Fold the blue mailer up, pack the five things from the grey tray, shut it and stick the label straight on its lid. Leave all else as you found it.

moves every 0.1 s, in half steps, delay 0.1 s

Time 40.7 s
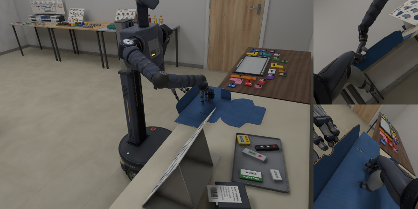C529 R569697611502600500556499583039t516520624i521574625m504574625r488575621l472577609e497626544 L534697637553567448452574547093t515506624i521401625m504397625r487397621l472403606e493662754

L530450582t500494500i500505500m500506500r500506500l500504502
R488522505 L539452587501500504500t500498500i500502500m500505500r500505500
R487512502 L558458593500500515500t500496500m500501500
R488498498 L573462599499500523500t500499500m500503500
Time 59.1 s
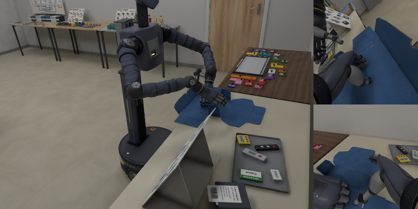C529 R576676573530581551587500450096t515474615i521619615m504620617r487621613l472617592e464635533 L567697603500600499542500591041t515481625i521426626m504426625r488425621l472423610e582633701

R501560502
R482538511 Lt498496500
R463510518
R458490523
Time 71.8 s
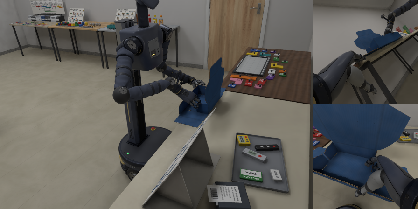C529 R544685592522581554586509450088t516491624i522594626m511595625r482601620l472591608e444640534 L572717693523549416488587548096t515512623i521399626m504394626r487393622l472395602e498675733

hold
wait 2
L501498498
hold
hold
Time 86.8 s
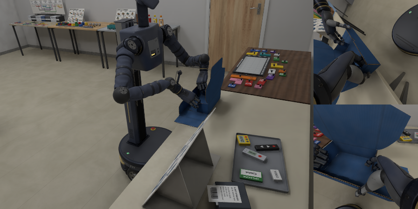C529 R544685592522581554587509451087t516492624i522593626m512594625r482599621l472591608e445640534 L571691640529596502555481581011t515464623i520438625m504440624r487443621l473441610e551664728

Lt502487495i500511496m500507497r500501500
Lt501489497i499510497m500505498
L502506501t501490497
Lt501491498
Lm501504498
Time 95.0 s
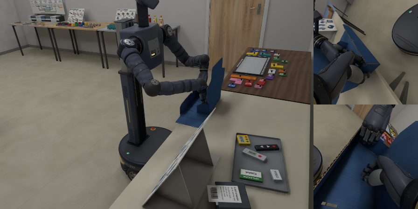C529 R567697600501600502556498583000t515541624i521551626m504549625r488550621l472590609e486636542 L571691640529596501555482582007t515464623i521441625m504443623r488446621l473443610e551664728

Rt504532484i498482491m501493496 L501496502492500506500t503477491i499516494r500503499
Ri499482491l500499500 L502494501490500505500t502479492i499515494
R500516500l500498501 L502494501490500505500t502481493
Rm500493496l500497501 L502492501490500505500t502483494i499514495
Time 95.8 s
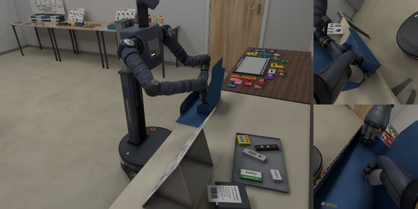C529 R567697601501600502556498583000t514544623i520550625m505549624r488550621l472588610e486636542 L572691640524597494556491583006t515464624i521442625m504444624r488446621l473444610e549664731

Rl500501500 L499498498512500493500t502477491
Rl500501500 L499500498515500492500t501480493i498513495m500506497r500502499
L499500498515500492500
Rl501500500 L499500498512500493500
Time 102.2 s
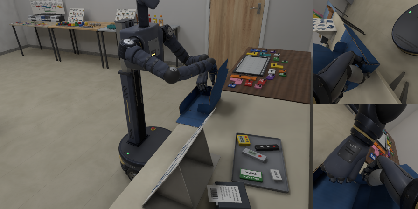C529 R589678632509600499548496588000t514542624i522551626m504549625r488551621l473589609e512627561 L571691640529596502555481581005t515465624i521444625m504445623r488447621l473445610e551663728

R501526498t501509497i499494498m500499499
R501534498t503521491i499488495m501496498l500499500
R499542496t503519493i499487495r500496500
R499550496t502513496i499491497m500497499
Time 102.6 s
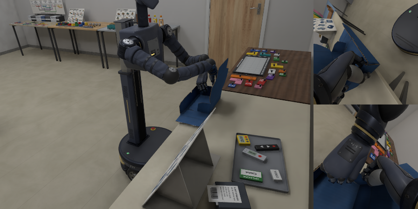C529 R589678632511599500548495587000t514542623i522550625m504550624r488551621l473588609e512628562 L571691640530595502555481581006t515465624i521444625m504445623r488447621l473445610e551663728

R497560495t501507498i498495498m500498500
R498562493t501506498i498496498l500499500
R497562491 Li500505498m500501500
R507506498499500502500 L507504498
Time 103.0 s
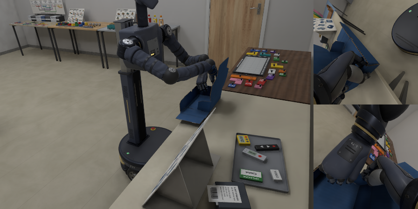C529 R589679633512599500548494587000t514542623i521549625m504549624r488547621l473587609e512629562 L571691641530595502555480581006t514466624i521444625m504446623r488447621l473445610e551663728

hold
Rt502508498i499498499r500504500
Rt502508498i499497499r499500500 Li499506498
hold
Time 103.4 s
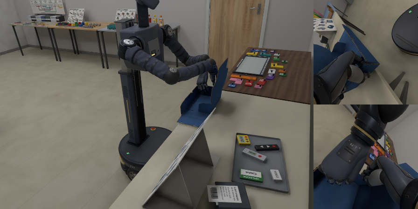C529 R590678633512599500548494587000t513541624i521548625m504549625r488548621l472587609e512629562 L572691640530595502555481581006t515464624i521443625m504445624r488447621l473445610e552663728

Rr500498500 Lt502490497
hold
Lt502489497
Rt502506498i500497499
hold
Lt501489496
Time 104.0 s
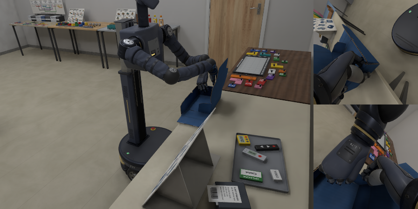C529 R590678633512599500548494587000t513541624i521549625m504549625r488547621l472587609e512629562 L572691640530595502555481581006t515464624i521443625m504445624r488447621l473445610e551663728

hold
R499506498503500503500
R497502495507498506500i500497499
R497504495508496507500
R497512497t501502499i500500499m499500500r500502500
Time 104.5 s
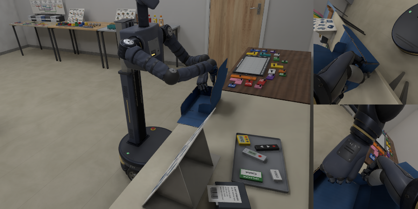C529 R589678632509600503547493588000t513542624i522549625m504549625r488547621l472587609e512629562 L572692640529596502555481581006t515464624i521443625m504445624r488447621l473445610e551663728

R497520497t501505498i500497499m500499500r500500501
R498528499499500502500t502505498
R499536498i499497499r500499500 Lt501493499i500505499
R499544498m500498499 Lm500501500
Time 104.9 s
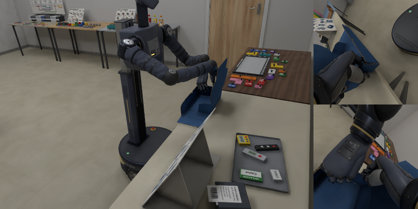C529 R589678632509599505547491588000t513543623i522549625m504551626r488547622l472587609e512630563 L572691640530595502555481581006t515465624i521443625m504445624r488447621l473445610e551663728

R497554497t502506499i499496498m500497499 Lt501492498i500504499
R497562495t503507499i499494498
R496564493 Lt502490496i500504498
R496564493 Lt502488496i500505498m500501499
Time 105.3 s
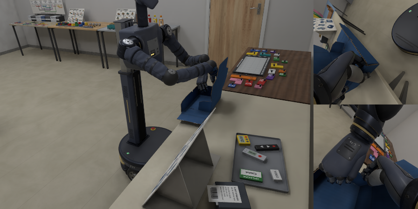C529 R590679633511599506547490588000t513543623i522550626m504551625r488547622l472587609e512631563 L572691641530595502555481581007t514466625i521443625m504445624r488447621l473445610e551663728

Rt503505499i499495498 Lt502487496i500506498
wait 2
Lt501493498i500503499
Lt500500499i500500499
Lt500501500i500498500m500498500r500498500l500498500
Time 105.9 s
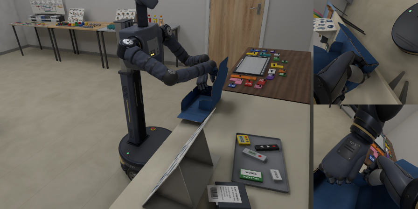C529 R590679633511599506547490588000t513544623i522549625m504552625r488547622l472587609e512631563 L572692641530595502555481581007t514466624i521443625m504445623r488447621l473445610e551663728

Lt500502500i500497500m500497500r500497500l500497500
hold
Li500499500
hold
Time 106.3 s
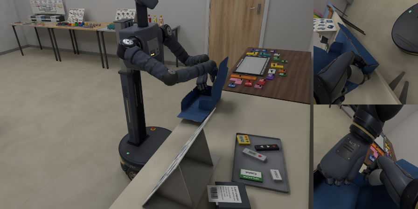C529 R590679634511599506547489588000t513544623i522549625m504552625r488547622l472587609e512631563 L571691641530595502555481581014t514470625i521440625m504442623r488444621l472442610e551663728

hold
Lt501498499
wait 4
Lt500498500
L509506498
L511506497
L509506497t500498500
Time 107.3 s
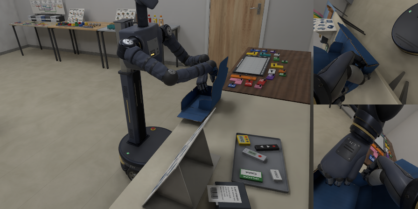C529 R590679634511599506547489588000t513544623i522549625m504552625r488547622l472587609e512631563 L572692641530595502555481581012t515469624i521440625m504442623r488444621l472442610e551663728

hold
hold
Lt500498500i500503501m500502502r500504500l500505500
Lt500499500
Li500504500m500503501r500504500
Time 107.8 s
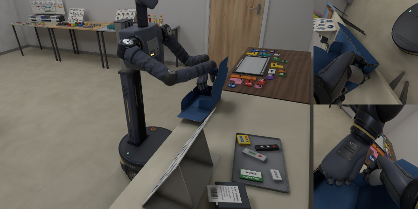C529 R590679634511599506547489588000t513544623i522549625m504552625r488547622l472587609e512631563 L572692640530595502555481581012t515469625i521441626m504443625r488446621l472445610e551663728

Li500506500m500505500
Li500506500m500505500
Lt500494499i500502499m501500500r500502500l500501500
Lt501489497i499503498m500499499
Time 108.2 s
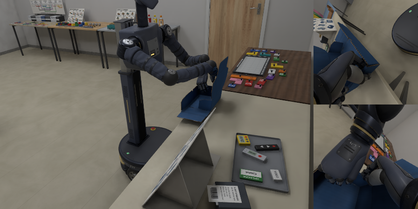C529 R590679634511599506547489588000t513544623i522549625m504552625r488547622l472587609e512631563 L572691640530595502555481581008t515470625i521445627m504448626r488449621l472447610e551663728

Lt501487497
Li499506498m500502499r500501500l500501500
Lr500501500
Ll500501500
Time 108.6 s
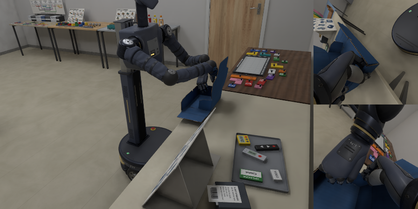C529 R590679634511599506547489588000t513544623i522549625m504552625r488547622l472587609e512631563 L572692641530595502555481581007t515467625i521444626m504446625r488450621l472448610e551663728

hold
hold
hold
R495546488495500509500
R495530490493500508500e501494498
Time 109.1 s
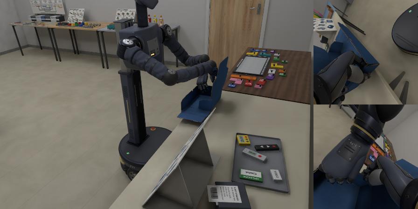C529 R590679633511599505547490588000t513544623i522549625m504552625r488547622l472587609e512631563 L572692640530595502555481581007t515467625i521444626m504447625r488450622l472449610e551663728

R496512493494500505500
R497494497495500503500
R499478498495502503500t503509497i499495498
R500466500496502499500t503510497m501496498l500499500
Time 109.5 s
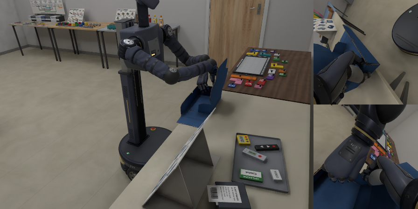C529 R589677632509600501547495588000t513542624i521548625m504550626r488547622l472587609e512628562 L572692640530596502555481581006t515466625i521444626m504446625r487450622l472449610e552663728

R500474500t503506499i499499499m500499499r500504500
R500490500498500499500m500499499
R500500500t503506498i500498499 Lt500491497i500507497r501503499
Rt503508497i500497499m500498499
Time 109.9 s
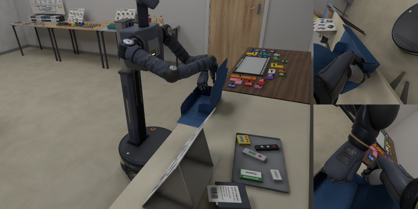C529 R589673632510600499547496588000t513542624i521549625m504550625r488550622l472586609e513625561 L573692640530595502555481581006t515466625i521444626m504446625r487450622l472449610e552663728

hold
Rt503503499i500500499m500499499
Rt502501500i500501500
hold
hold
Rt502502499
hold
hold
Rt502503499
hold
hold
Ri501501500
Rt501503499
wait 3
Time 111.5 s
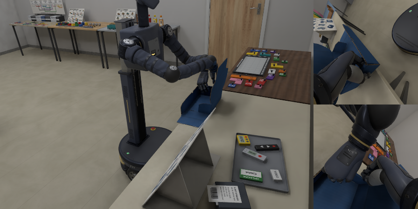C529 R589673632510600499547496588000t513542624i522548625m504550625r488551622l472586609e513625561 L573692640530595502555481581006t515466624i521445625m504447625r488450622l472449610e552663728

R475490463501516502500i500502500
R451480427505532506500 Lt501486496i499509497m500504499r500503498
R439476411504540507500t501502499 Lt502480494i499512496m500505498r500504498
R439478413504540507500e427482424 Lt502479493
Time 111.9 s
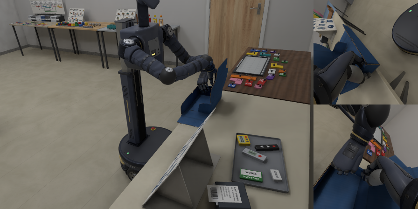C529 R580670619506600500564496577000t513541624i522549625m504550625r488551622l472586609e503624549 L573692640530595502555481581005t515467625i521446625m504448625r488451621l472449610e552663728

R442478414505540506500
R445482412503540505500
R448490409504544501500
R454500409504550495500
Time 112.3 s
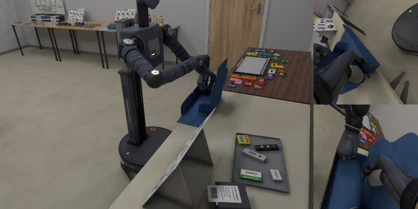C529 R568666600505600501585495553000t513541623i522548625m504550625r488551622l472586609e484622535 L573692640530595502555481581005t515466625i521446626m504447625r487451621l472449610e552663728

R461510413501552490500i501502500
R466514417500552487500
R468516417500552487500
R470518418500552485500
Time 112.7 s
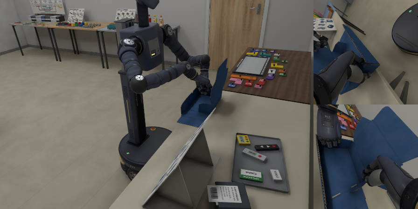C529 R561668583513599499597488520000t513541623i522548625m504550625r488551622l472586609e469624530 L573692640530595502555481581005t515466625i521446626m504447625r487451621l472449610e552663728

R470518418500552485500e433514494
R470518418500552485500
R472518419500552485500
R478524420500550485500
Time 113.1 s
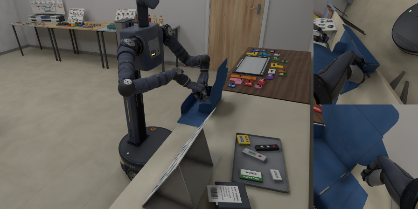C529 R554671565522597493595477482000t513541623i522548625m504550625r488551622l472586609e454628528 L573692640530595502555481581005t515466625i521446626m504447625r487451621l472449610e552663728

R498542422499544489500
R519562430500534492500
R541576448499518496500e525534516
R551582463e537532517
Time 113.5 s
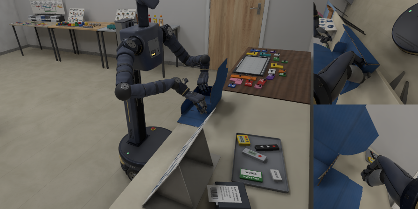C529 R557684547527595486584470454000t513541623i522548625m504550625r488551622l472586609e450635532 L573692640530595502555481581005t515466625i521446626m504447625r487451621l472449610e552663728

R537576482e528532519
R514568496i500503500e511530518
R501546502e503520511
R499524502
